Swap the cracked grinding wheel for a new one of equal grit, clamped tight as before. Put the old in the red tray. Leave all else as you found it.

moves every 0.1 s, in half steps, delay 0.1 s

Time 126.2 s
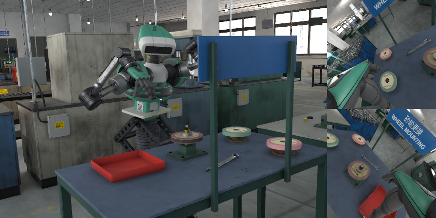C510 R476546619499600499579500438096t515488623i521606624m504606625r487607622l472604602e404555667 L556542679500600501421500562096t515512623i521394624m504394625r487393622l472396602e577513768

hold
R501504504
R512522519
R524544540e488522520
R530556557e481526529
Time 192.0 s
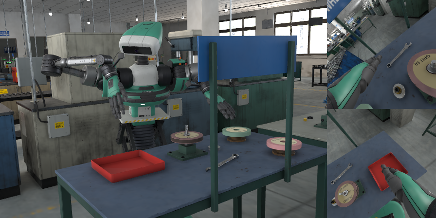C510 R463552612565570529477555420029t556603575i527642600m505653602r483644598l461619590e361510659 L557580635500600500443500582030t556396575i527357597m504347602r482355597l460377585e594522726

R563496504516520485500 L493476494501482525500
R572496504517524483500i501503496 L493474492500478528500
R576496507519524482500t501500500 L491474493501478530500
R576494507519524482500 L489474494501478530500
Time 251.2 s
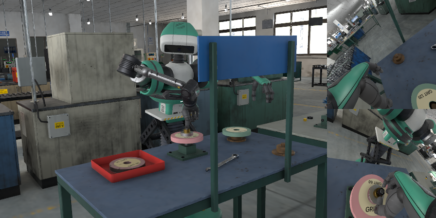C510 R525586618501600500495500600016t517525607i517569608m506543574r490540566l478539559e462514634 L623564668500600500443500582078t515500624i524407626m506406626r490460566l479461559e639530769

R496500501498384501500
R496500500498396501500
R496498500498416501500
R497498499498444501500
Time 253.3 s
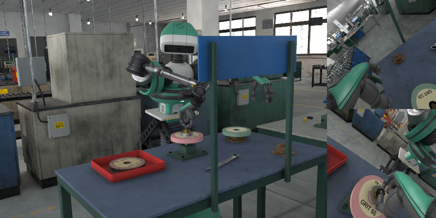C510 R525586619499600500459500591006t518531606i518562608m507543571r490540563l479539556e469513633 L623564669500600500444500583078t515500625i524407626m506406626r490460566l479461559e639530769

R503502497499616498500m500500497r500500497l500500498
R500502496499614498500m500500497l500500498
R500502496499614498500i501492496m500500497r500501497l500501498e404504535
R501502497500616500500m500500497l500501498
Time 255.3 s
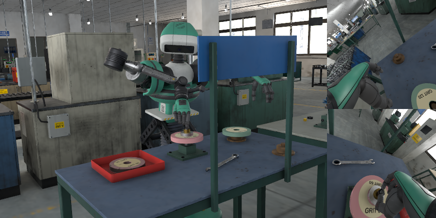C510 R524586618501600499489500401007t517531607i518561607m506545562r490543556l478542551e446505642 L623564669500600500443500582078t515500624i524407626m506406626r490460566l479461559e639530769

R497502499501616502500e600500477
R499502498499614503500t500505496i501494497
R500502500501600504500
R500502500501578504500
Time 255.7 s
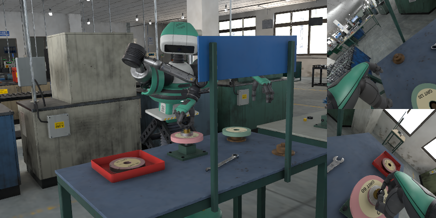C510 R524586618501600499418500443007t517531607i518561607m506545562r490543556l478542551e467502637 L623564669500600500443500582078t515500624i524407626m506406626r490460566l479461559e639530769

R499502498501546502500
R499502498501518502500
hold
hold
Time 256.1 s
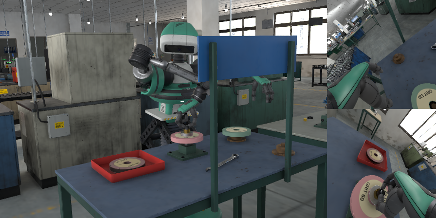C510 R524587619500600499403499478007t516532606i518562607m506545562r490543556l478542551e473504636 L623564669500600500444500583078t515500624i524407626m506406626r490460566l479461559e639530769

R499500498500500500500
hold
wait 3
R499500498503498501500t501502499i501496499
R499502498503492501500t500499500i500499500
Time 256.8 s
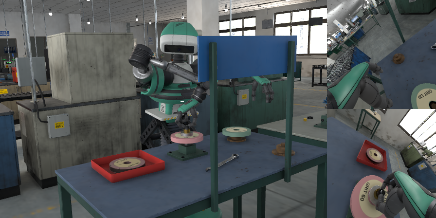C510 R524586619500600499402500478007t517532606i518562607m506545562r490543556l478542551e473504636 L623564669500600500443500583078t515500625i524407626m506406626r490460566l479461559e639530769

R497502499503470501500i500501500
R497502499503446501500t500498500i500502500
R497500499501418502500t500497500i500503500
R496500501500396500500t499497500i499503500
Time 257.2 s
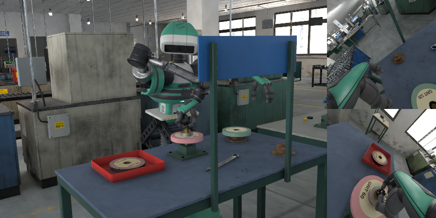C510 R524587618500600500409500458009t517530606i518563608m506545562r490543556l478542551e471503637 L623564668500600500443500583078t515500624i524407626m506406626r490460566l479461559e639530769

R496500501500386500500t499495501i499505500m500499504r500498504l500499503
R498500501500384500500t499496500m500498507r500499504e394516519
R500498500500384500500m500499508r500498507l501498506
R503500501500384500500t501500500m500500507l500499503
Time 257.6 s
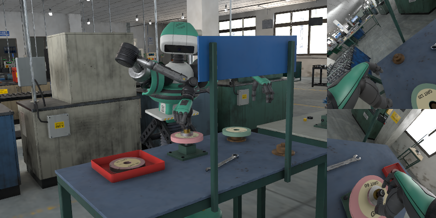C510 R524587618499600500467500406016t516525607i517568608m506544566r490542559l478541553e454502640 L623564669500600500444500583078t515500624i524407626m506406626r490460566l479461559e639530769

R503498501499388498500t501501500m500500505r500500503l500500503
R503498501499394498500r500500502l500500502
R504500500499402498500r500500502
R504500499499410498500l501500501
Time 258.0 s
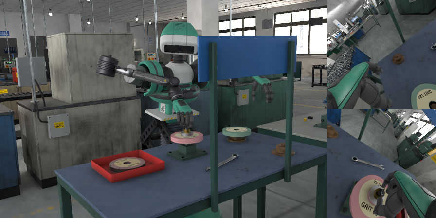C510 R524586618499600500546500411016t517525607i517568608m506543573r490541564l478540557e429516649 L623564669500600500444500583078t515500625i524407626m506406626r490460566l479461559e639530769

R504500499499414498500r500500502l501500501
R504500499500416500500e491510505
R502500499500418500500
R499498498500420500500l500499501
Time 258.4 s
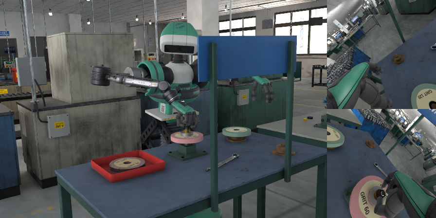C510 R524587617499600500590501457016t517525606i517568608m506543574r490541566l479540559e423524653 L623564669500600500443500582078t515500625i524407626m506406626r490460566l479461559e639530769

R497500497500418500500
R499500498500416500500
R500500500500408500500
R501500502500396500500
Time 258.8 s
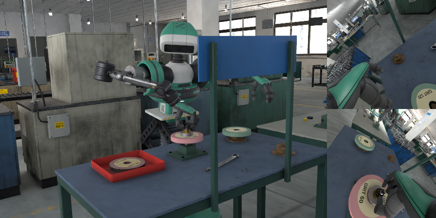C510 R524587617499600499599501516016t517525606i517568608m506543574r490541566l478539560e429519648 L623564669500600500443500582078t515500624i524407626m506406626r490460566l479461559e639530769

R501498502502388499500
R501498502502384499500
R501500502502384499500
R499500503500384500500
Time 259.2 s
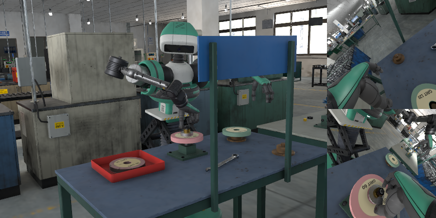C510 R525587618499600499556501583016t517525606i517568608m506543574r490541566l478539560e447515638 L623564668500600500443500582078t515500625i524407626m506406626r490460566l479461559e639530769

R497500503499384503500
R497498503499384503500
R496498501501384502500
R496500500500384500500
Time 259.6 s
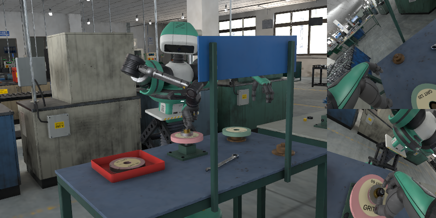C510 R525587619500600500474500597016t517525606i517568608m506543574r490541566l478539560e466514633 L623564668500600500443500582078t515500625i524407626m506406626r490460566l479461559e639530769

R496500500498394501500
R496498500498416501500
R496498500498444501500
R497500499498474501500
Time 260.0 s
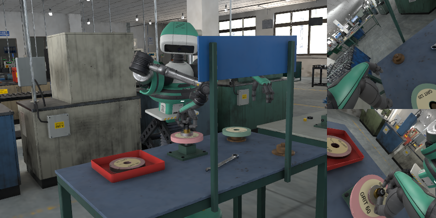C510 R525587619500600501415500553016t517525606i517568608m506543574r490541566l478539560e474511634 L623564669500600500444500583078t515500624i524407626m506406626r490460566l479461559e639530769

hold
hold
Rt500502500i500498500
R500498500500502500500t501505500i501495500
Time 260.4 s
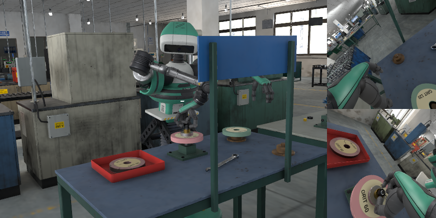C510 R524587619500600500409500542016t517525606i517568608m506543574r490541566l478539560e474511634 L623564668500600500444500583078t515500624i524407626m506406626r490460566l479461559e639530769

R500498500500504500500
R500500500500504500500i500495500
R500500500500506500500t500502500i500495500
R500500500500512500500i501495500
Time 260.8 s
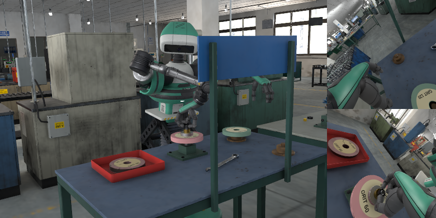C510 R524587619500600500411499545009t518530607i518563608m506543574r490541566l478539560e474511634 L623564669500600500443500583078t515500624i524407626m506406626r490460566l479461559e639530769

R500500500500532500500t499498499i500499499
R503500501500554500500t500501499i501497498m500500499r500500499l501500499
R504500499500580500500t501505498i501495497m500500497r500500497l501500497
R503500497498602501500t501506498i501493497
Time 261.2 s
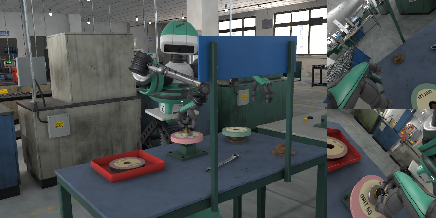C510 R525587619500600500428499569008t517530606i518561607m506543573r490541566l479539559e473512633 L623564669500600500444500583078t515500625i524407626m506406626r490460566l479461559e639530769

R503500497497612499500m500500497r500500497l501500497
R503500497499614498500t500504498m500500497r500500497l501501497
R503500497499616498500m500500497
R503500497500616500500i501492496m500500497r500500497l500500498
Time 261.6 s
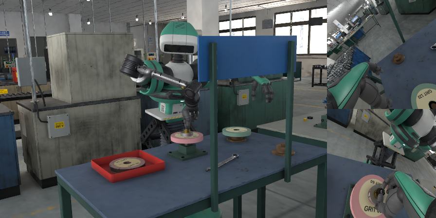C510 R525587619499600500502500600006t518532606i518562608m507543569r490540562l479540555e463514634 L623564669500600500444500583078t515500625i524407626m506406626r490460566l479461559e639530769

R503500497499614498500m500500497l500500498
R503500497499614498500m500500497r500501497l500500498
R501500497499614498500m500500497r500501497l500501498
R501500497499612498500
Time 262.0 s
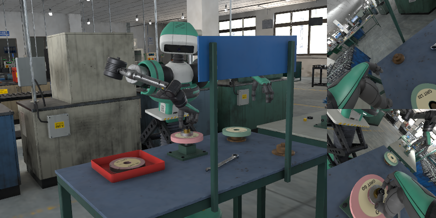C510 R524587618499600499577501564006t519532606i518562608m507543565r490541559l479540553e442516640 L623564669500600500444500583078t515500625i524407626m506406626r490460566l479461559e639530769

R502502499499602498500e432518545
R504502499501592497500t498504498m500501499r500501499l500501499
R504500500502584499500
R505500502500580500500e480498521
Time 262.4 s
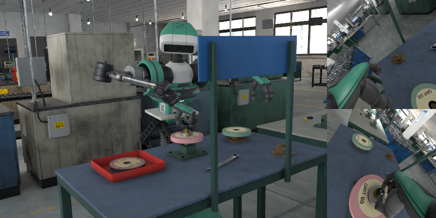C510 R524587617500600500600500496007t518531606i518561607m507544563r490542557l478541551e427520650 L623564669500600500444500583078t515500624i524407626m506406626r490460566l479461559e639530769

R505502502500576500500r500501499
R503502501500578500500e495506504
R500502500499584503500e507514491
R499502498499588503500e524498478
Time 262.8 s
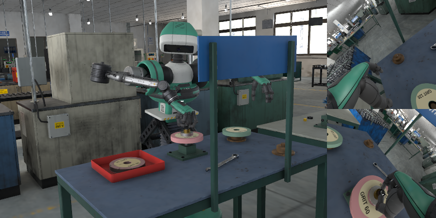C510 R524587617500600500581500442007t516531607i518560607m507544563r490543556l478541551e423521653 L623564669500600500444500583078t515500625i524407626m506406626r490460566l479461559e639530769

R497502499499594503500
R497502499499602503500e581424454
R497502499500608504500
R497502499500612504500
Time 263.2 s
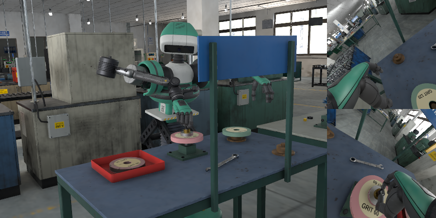C510 R524587618500600500524499403007t517531607i518561607m507544563r490543556l478541551e432515647 L623564669500600500443500582078t515500624i524407626m506406626r490460566l479461559e639530769

R496502500499614503500
R496502500499616503500
R497502499501616504500
R500502500501616504500
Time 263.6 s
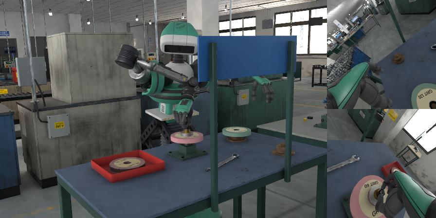C510 R524587618501600499444500417007t517531607i518561607m507544563r490543556l478541551e457503639 L623564669500600500443500582078t515500625i524407626m506406626r490460566l479461559e639530769

R500502500501604502500t501505496i501494497e567514485
R500502500501582502500
R500502500501554502500
R500500500501524504500
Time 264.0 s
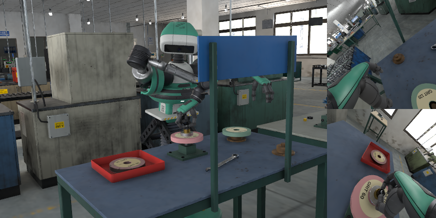C510 R524587619500600499404500472007t517531606i518561607m507544563r490543556l478541551e471505636 L623564669500600500444500583078t515500625i524407626m506406626r490460566l479461559e639530769

hold
R500500500503500501500
hold
Rt500502499i500496499
